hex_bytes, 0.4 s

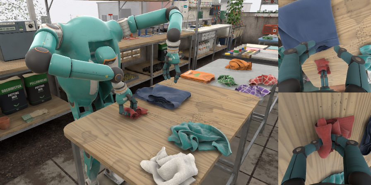R -52 490 886, 23 94 25, 63 -34 70, 9, tips 0 -10 142, 12 16 146, -12 15 145. L 175 365 1044, 0 100 0, 52 0 -85, 49, tips 0 34 146, 12 -33 147, -12 -32 147. Base. Camera 1317, 0 39 92, 100 1 0

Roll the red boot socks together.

80C691759800800800FFF8008008008008008008008008008008008008008008009C5800800800800800800800800800800800800
